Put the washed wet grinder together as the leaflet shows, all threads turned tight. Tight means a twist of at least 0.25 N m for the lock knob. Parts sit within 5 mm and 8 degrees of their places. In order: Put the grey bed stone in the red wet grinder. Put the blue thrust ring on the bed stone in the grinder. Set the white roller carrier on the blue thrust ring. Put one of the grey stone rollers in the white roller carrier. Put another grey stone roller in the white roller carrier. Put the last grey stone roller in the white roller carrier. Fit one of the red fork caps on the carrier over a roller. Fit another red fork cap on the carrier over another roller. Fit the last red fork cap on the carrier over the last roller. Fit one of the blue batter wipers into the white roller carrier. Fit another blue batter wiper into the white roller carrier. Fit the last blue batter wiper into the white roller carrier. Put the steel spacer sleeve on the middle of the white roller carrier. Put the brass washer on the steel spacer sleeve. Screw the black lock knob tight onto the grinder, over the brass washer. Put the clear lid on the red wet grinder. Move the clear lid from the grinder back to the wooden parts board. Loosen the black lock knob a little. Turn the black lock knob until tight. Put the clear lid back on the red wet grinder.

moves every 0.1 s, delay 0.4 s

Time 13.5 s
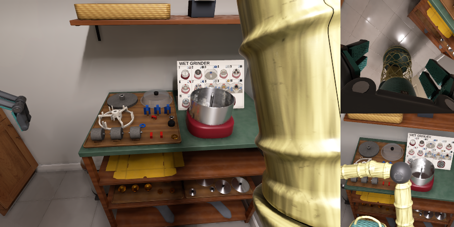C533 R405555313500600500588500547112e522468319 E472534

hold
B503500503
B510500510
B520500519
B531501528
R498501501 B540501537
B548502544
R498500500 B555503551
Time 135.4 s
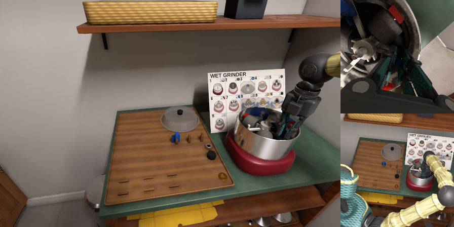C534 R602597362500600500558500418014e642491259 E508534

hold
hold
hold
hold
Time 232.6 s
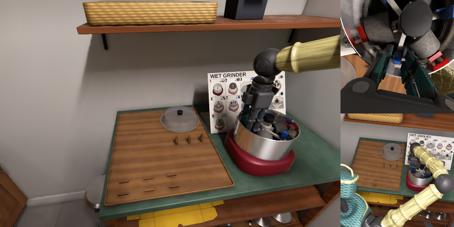C534 R574597375500600500509500400029e635496280 E508534

hold
R500500500
hold
hold
hold
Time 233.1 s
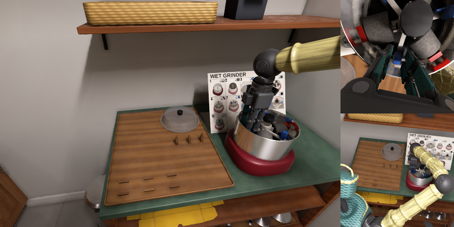C534 R574598375500600500509500400028e635497280 E508534

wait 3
R500500499500498499500
R500500498500497499500
R499500498500497500500
R500500497499497500500
R500500496499497500500
hold
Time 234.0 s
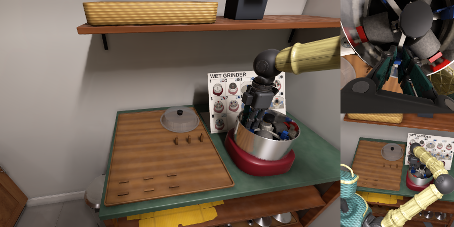C534 R574598375501600500510500401014e635497280 E508534

R500499499500501500500
hold
hold
R500500499
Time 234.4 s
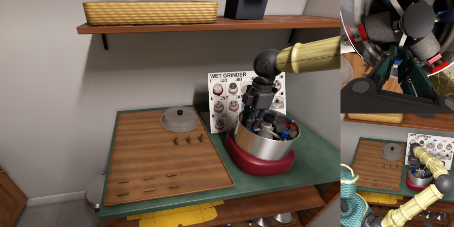C534 R574598374501600501514501401014e636497279 E508534

hold
hold
R500500499499500500514
hold
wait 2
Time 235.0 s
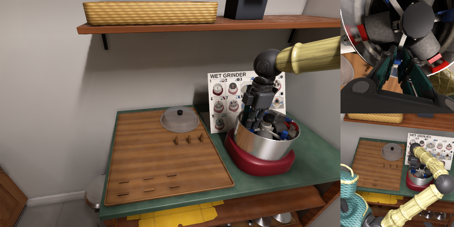C534 R574598375500600501513501401014e635497280 E508534

R499498500
R499489500500499500500
R500478501501498500500
R502468501e501493489
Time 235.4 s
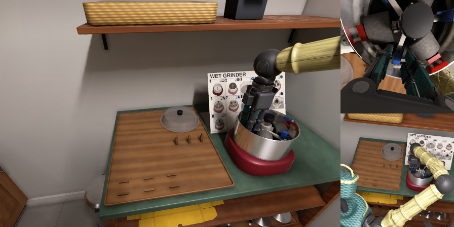C534 R574598374500600500513500401028e635497280 E508534

R507463501e503494487
R518467502e507497485
R528477503e511502486
R533490504e513507489
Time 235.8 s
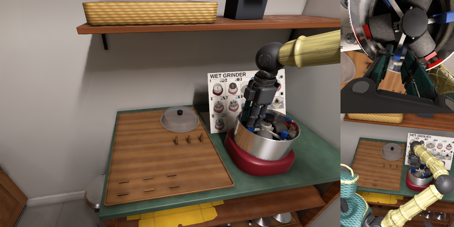C534 R575591375500600501515501401028e635495278 E508534

R532502504e513510493
R520510503
R509512501
R502508500
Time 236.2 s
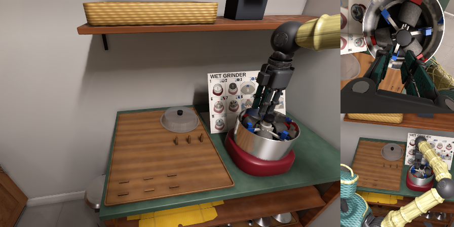C534 R584579376500600501515501401028e638494272 E508534

R500502500
hold
hold
R499499500500500500525
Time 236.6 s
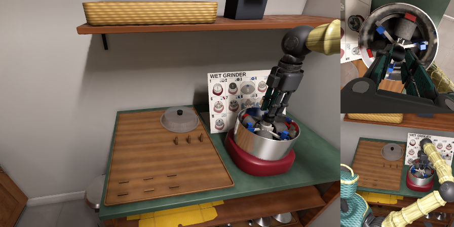C534 R592583377500600501515501401028e642498270 E508534

hold
hold
hold
R500501500500498500500
R500508500500488500500
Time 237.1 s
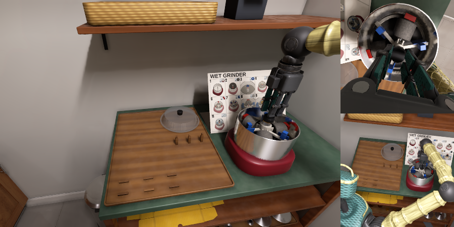C534 R592583377500600501515501401028e642498270 E508534

R500515499499479500500e510515505
R500516499499484500500
R500513499
R499506499500499500500
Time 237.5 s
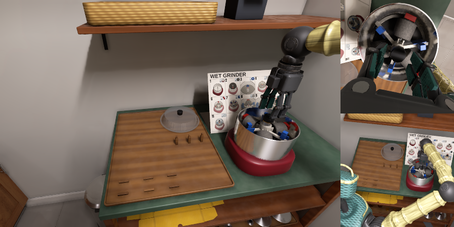C534 R592583377500600501516501401053e642498270 E508534

hold
hold
hold
hold
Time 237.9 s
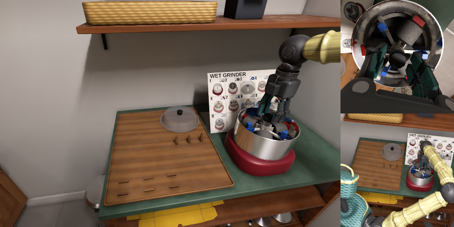C534 R592589376500600500537500407053e645502272 E508534

R499500500500500500460
R499500500500500500460
R500500500500500500460
R500499500500500500462
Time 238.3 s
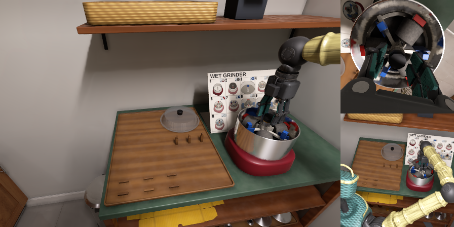C534 R592589376500600500537500407054e645502272 E508534

R499499500500499500500
R499499500500492500500
R499500501500482500500e506508501
R499500501500466500500
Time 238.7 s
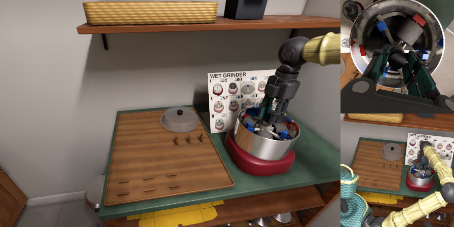C534 R592589376500600500537500407036e645503272 E508534

R499500501500452500500e513518503
R500500501500447500500
R500500501500447500500e512519503
R499500501500448500500
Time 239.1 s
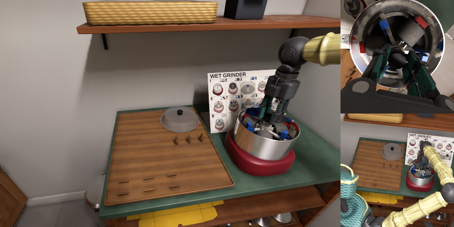C534 R592589376500600500548500412036e646504272 E508534

R499500501500448500500e510518503
R499500501500452500500
R499500501500457500500e507513502
R499500501500464500500
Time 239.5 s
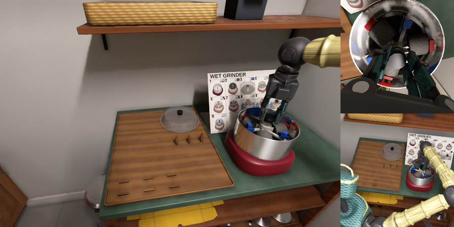C534 R592590376500600500595500469036e652512273 E508534

R499500501500471500500
R499500501500483500500
R499500501500493500500
hold
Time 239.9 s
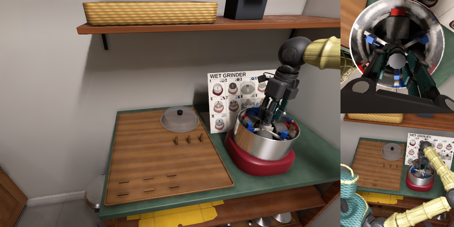C534 R592589376500600500592500540036e655518274 E508534

hold
R499500500
hold
hold
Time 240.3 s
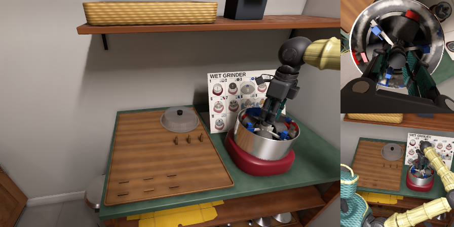C534 R592589376500600500577500564036e656520275 E508534

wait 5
R499500500500500500511
hold
hold
hold
R500498500
R500489500
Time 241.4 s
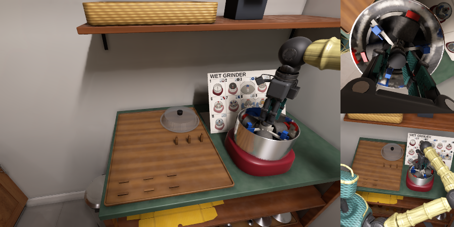C534 R592589376500600500577500564037e656520274 E508534

R501479499
R504475493
R509476486500501500500
R515488477499502500500e514505477
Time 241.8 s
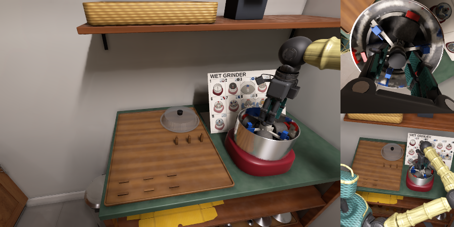C534 R592589376500600500577500564047e656520274 E508534

R519502472499503500500e518512474
R517517476e517516478
R512525483499502499500e514516486
R506525491
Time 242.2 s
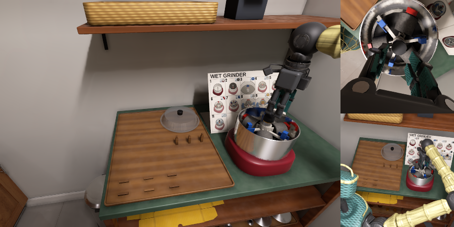C534 R595579372500600501577500563047e657517270 E508534

R501519496
R500510498500500500500
hold
hold
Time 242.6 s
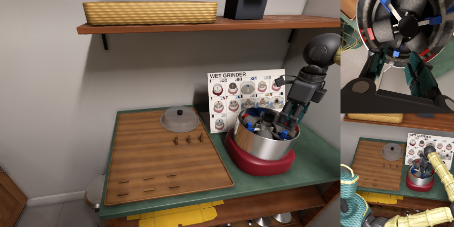C534 R601585363500600500579500561047e664523261 E508534

hold
hold
hold
R499509500500500501481
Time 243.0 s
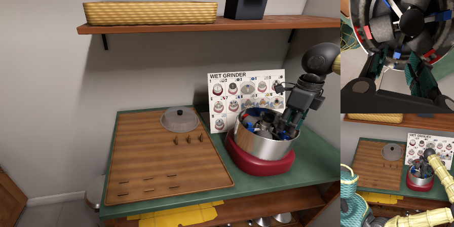C534 R602591362500600500580500560047e665525260 E508534

R499517500
R500517500
R500511500501500500500
R499505500
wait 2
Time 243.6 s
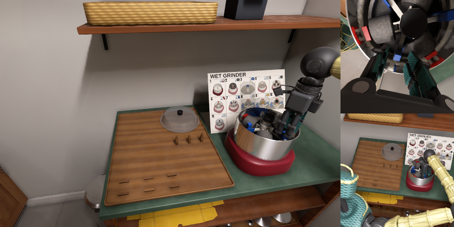C534 R602593362500600500580501560041e666526260 E508534

R500500500500500500471
hold
hold
R499499500
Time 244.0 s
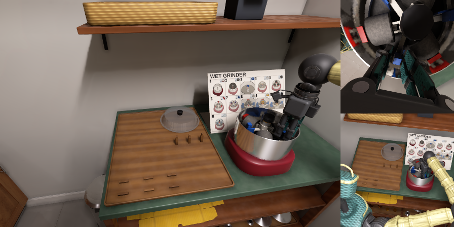C534 R602598362500600500580500560028e666527260 E508534

hold
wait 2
R500500500500499500500
R500500501500497500500
R501499501500497500500
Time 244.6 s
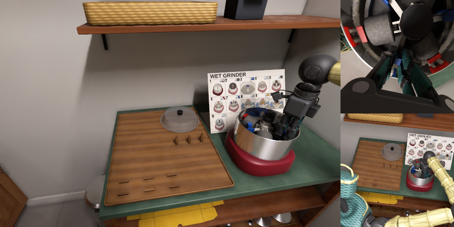C534 R602598362499600500580500560014e666527260 E508534

R501499501500497500500
R501500501500497500500
R501500502500498500500
hold
hold
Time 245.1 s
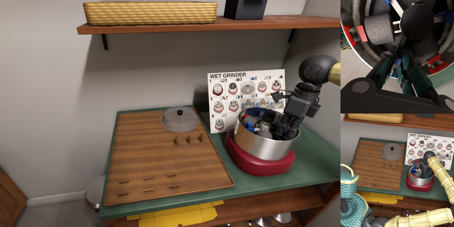C534 R603598362499600500578500563014e666528260 E508534

hold
R499500500500499500514
hold
hold
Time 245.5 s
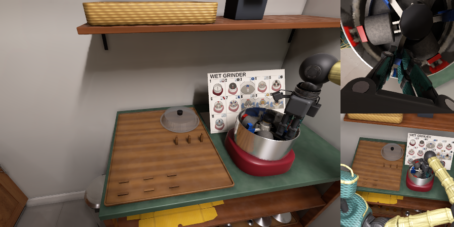C534 R603598363499600500576501565014e666528260 E508534

hold
R499494500e501501499
R500484501e499498499
R499473502e496492499
